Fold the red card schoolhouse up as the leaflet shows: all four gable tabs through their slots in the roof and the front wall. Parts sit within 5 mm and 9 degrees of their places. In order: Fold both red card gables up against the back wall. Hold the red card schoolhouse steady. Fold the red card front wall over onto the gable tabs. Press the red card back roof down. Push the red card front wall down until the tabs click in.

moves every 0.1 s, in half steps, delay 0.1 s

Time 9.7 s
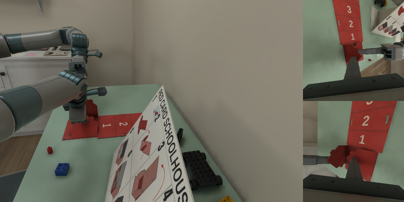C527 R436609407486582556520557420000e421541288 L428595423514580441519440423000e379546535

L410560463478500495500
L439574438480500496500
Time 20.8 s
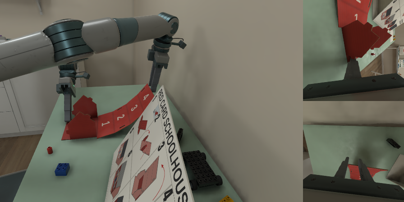C527 R504580433485598512514514402038e447523372 L416614412517570430517428432000e376566538

R496498500
hold
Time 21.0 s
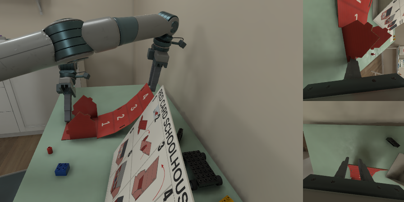C527 R504580433485598511514514402038e447523372 L416614412516570430517428432000e376566538

R478480495496498503500
R445450489489494511500
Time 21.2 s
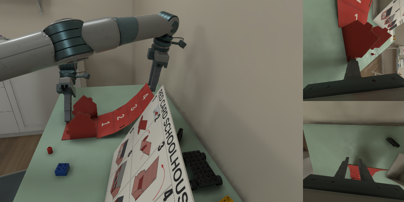C527 R504580433484598512514514402038e447522372 L416614412516570430517428432000e376566538

R412420481482490518487
R389406472477488521500
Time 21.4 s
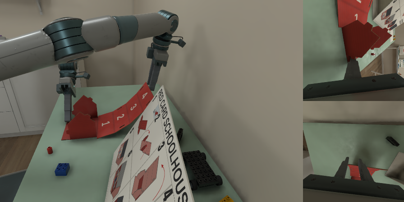C527 R500576432481598508515511402038e446519372 L416614412516570430517428432000e376566538

R377410465477488523468e479448489
R373420454479490522500e480448463
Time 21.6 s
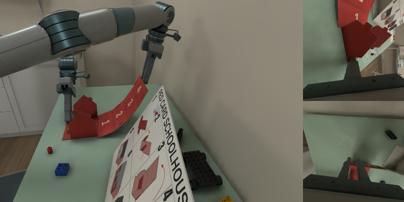C527 R491568430476597501518506402010e444514371 L416614412517570430517428432000e376566538

R370434446485492520500e481452437
R368446442490496519500e478452419
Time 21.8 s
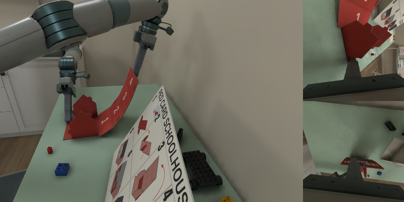C527 R483563427472596496520502402000e443512369 L416614412517570430517428432000e376566538

R362462443494498517500e473452410
R357476452496500516500e473458410
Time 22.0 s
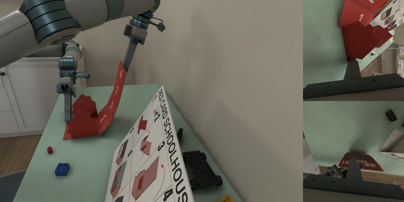C527 R473558423467594492522500402000e441508362 L416613412517570430516428432000e376566538

R354492460498500514500e475472410
R353506464499500512500e478484415
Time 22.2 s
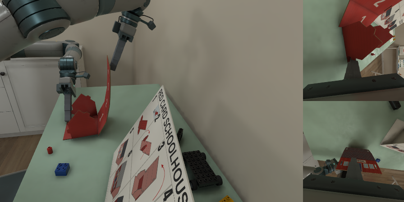C527 R458556418463592491522499403000e438502350 L416613412517570430516428432000e376566538

R355520466e479492421
R357530468e481498425
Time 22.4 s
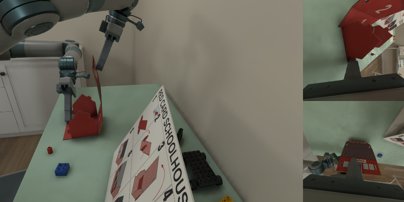C527 R450556415461592490523499403000e437501347 L416614412517570430516428432000e376566538

R361540469e482502431
R363548469e490514436
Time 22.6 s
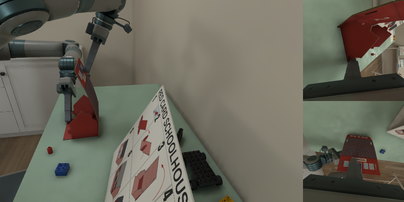C527 R438558413460591490523499403000e435500340 L416614412517570430516428432000e376566538

R374566472502502498500
R390586476503502492500
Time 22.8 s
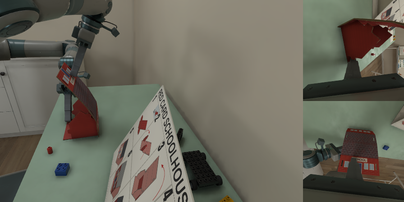C527 R427562410460591490523499403000e433501334 L416614412517570430516428432000e376566538

R413608483506500485500
R437626488506500481500e508528481
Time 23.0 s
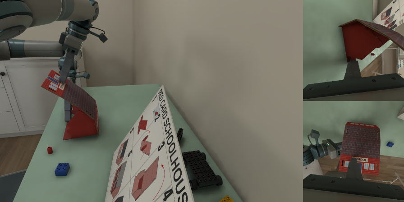C527 R416570407462592491522499402000e433503329 L416613412517570430516428432000e376566538

R465630494507500477500e513528494
R488624499507500477500e516526504
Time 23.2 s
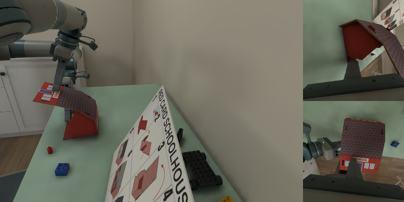C527 R411581406468594492522499403000e434505328 L416613412517570430516428432000e376566538

R502594502506500481500 L496494518
R504556502 L486468545502502500500e474468533
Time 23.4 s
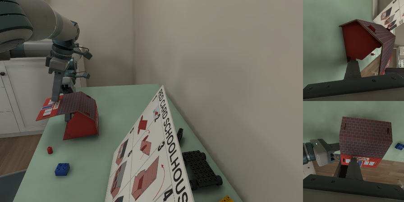C527 R410588406473596493522499402000e434506328 L416613412517570430516428432000e376566538

R502524502 L479440572
L477416586
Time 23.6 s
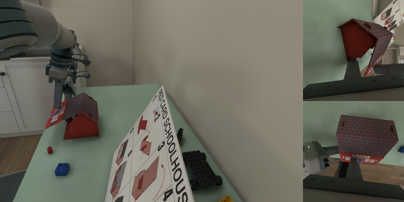C527 R411595406477597495522500403000e435508328 L416613414516570431517429432000e375565540

L490406579502504500500
L515400562500504504500
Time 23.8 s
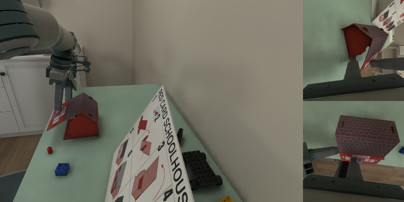C527 R411596407478597495522500403000e435508328 L414605423517570431516429431000e368558548

L543398544499506506500
L565400530499506506500
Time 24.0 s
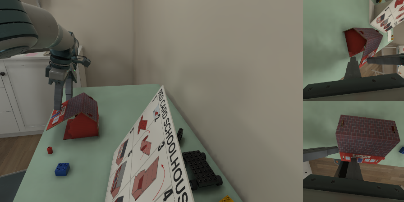C527 R411595407478597495522500402000e435508328 L415599427516571431516429431000e367556549

L579408516499508506500
L588416507499508506500
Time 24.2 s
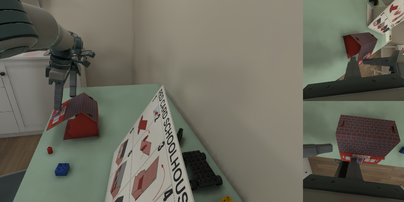C527 R411595407478597495522500402000e435508328 L419591430513571430516429431000e367552549

L592432485497506506500
L590454457498504504500e566482421
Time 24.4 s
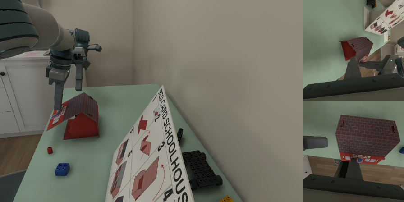C527 R411596407478597495522500403000e435508328 L428582431509571430516430431000e373549543

L583480428e569486412
L574500406500500500500
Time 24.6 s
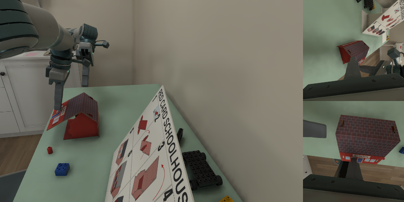C527 R411596407478597495522500403000e435508328 L434579429507570429516429431000e375549540

L553520410
L527540431
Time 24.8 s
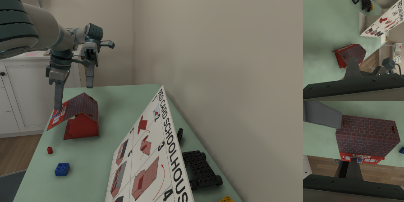C527 R411595407478597495522500403000e435508328 L441578422507570429516429431000e381547532

L503550458
L490546481
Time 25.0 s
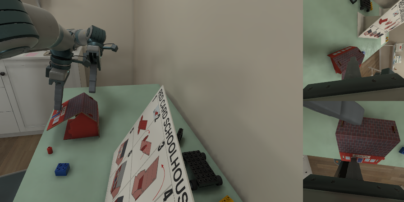C527 R411596406478597495522500403000e435508328 L444581415506571429516429431000e385548526

L487536492
L488528499
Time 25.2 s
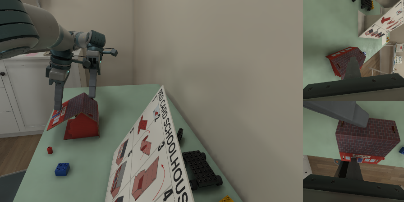C527 R411596406478597495522500403000e435508328 L444585412507570429516429431000e386550525

L490518499
hold
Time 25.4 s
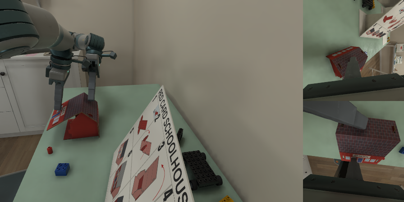C527 R411596407478597495522500403000e435508328 L443588412507570429516429431000e385552526

hold
L494508499
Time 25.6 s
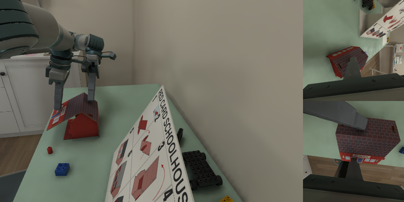C527 R411595407478597495522500403000e435508328 L443588412508570429516429432000e385552526

hold
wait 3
R502500502
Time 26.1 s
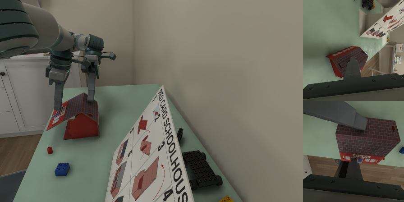C527 R411596407478597495522500403000e435508328 L443588412508570429516429432000e385553526

hold
hold
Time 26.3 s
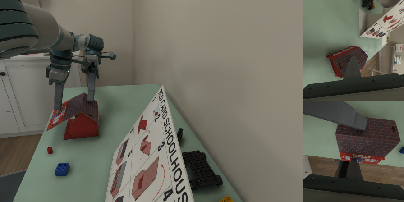C527 R411596407478597495522500403000e435508328 L443588412508570429516429432000e385553526

hold
hold
R509528507501496492500
